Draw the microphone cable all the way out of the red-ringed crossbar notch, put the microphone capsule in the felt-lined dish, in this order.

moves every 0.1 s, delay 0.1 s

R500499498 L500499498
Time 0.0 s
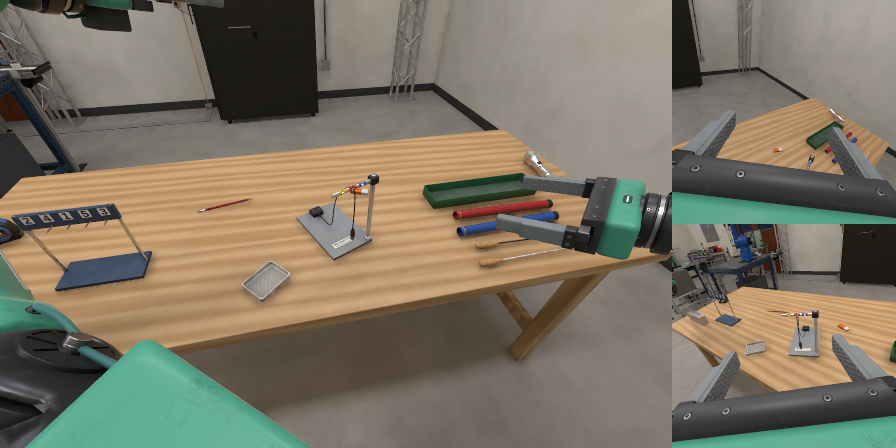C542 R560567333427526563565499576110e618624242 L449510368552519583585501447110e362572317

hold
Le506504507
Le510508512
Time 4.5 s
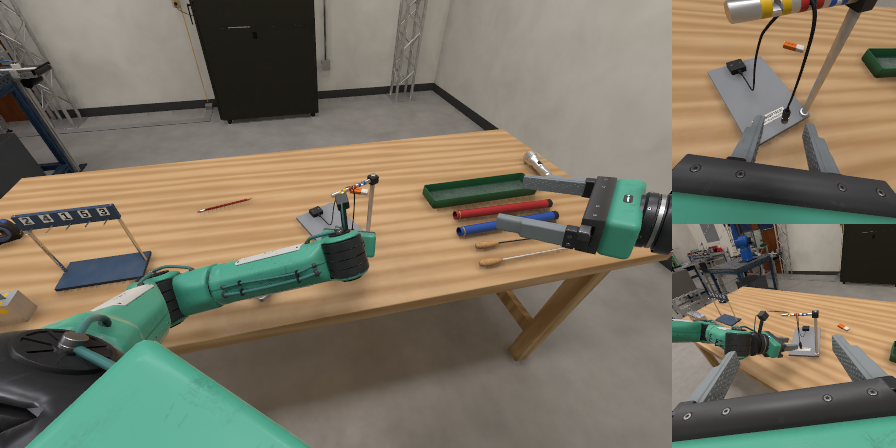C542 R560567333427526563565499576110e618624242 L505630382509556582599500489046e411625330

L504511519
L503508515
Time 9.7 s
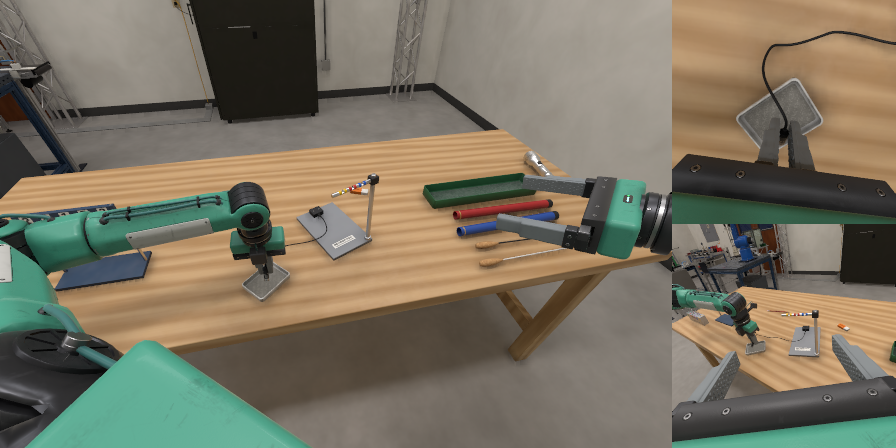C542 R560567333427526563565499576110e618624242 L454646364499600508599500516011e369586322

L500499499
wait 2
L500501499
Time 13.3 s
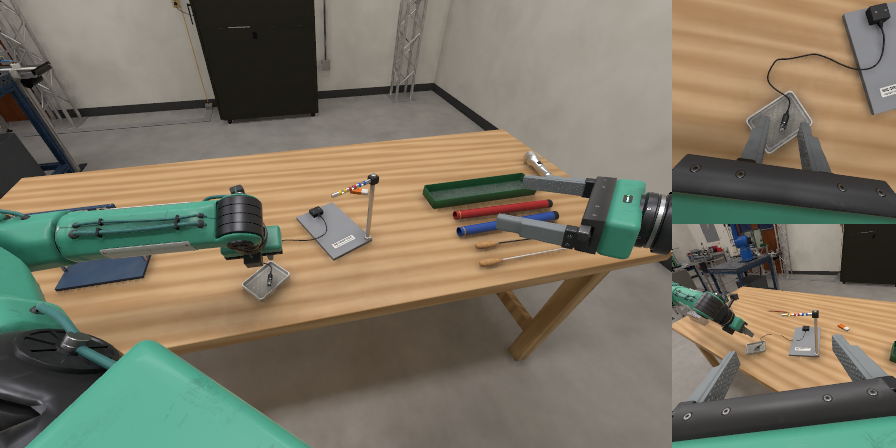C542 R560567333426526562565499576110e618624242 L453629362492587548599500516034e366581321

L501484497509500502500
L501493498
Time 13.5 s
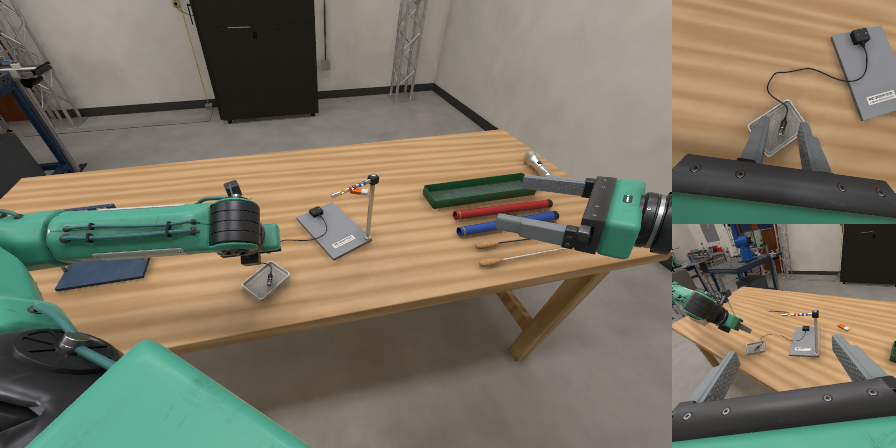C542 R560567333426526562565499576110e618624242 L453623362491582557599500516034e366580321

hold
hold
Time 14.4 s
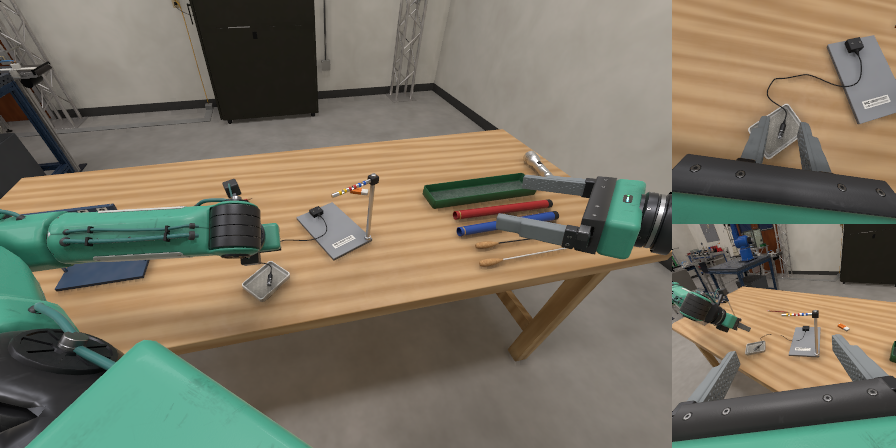C542 R560567333427526563565499576110e618624242 L453622362490580559599500516034e366580321

done
